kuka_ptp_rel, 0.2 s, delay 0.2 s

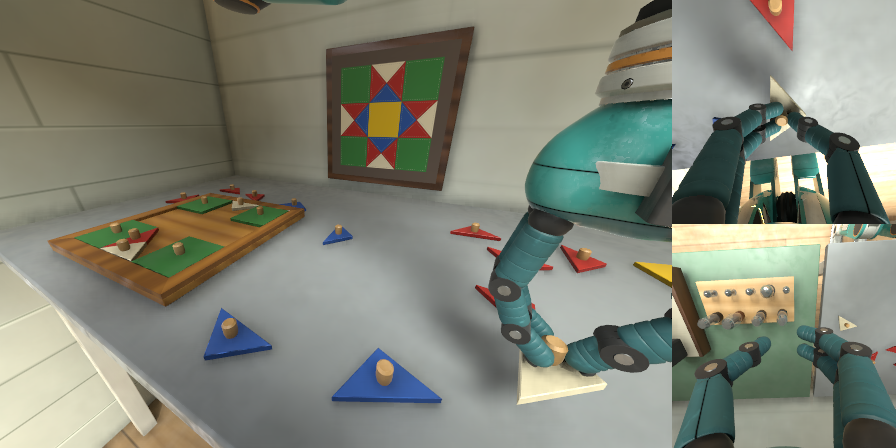R joints 99 116 -64 93 109 -104 -84, 375 -541 296, -1 0 -100, 0 100 0, 28, tips 0 -23 145, 12 22 147, -12 22 147. L joints 110 31 -83 112 -92 79 3, 349 -51 70, 0 -2 -100, -20 -98 2, 4, tips 0 12 145, 12 -9 147, -12 -10 147. Torso joints 422. Base. Camera 184 40 208, 82 40 -41, 44 -90 0

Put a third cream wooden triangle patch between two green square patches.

R: PTP_REL {A1 0.00, A2 0.02, A3 -0.01, A4 -0.06, A5 0.01, A6 0.01, A7 -0.08}
R: GRIP(28.6)
L: PTP_REL {A1 -2.20, A2 10.25, A3 0.00, A4 5.96, A5 -0.41, A6 -0.30, A7 -3.79}
L: GRIP(0.1)
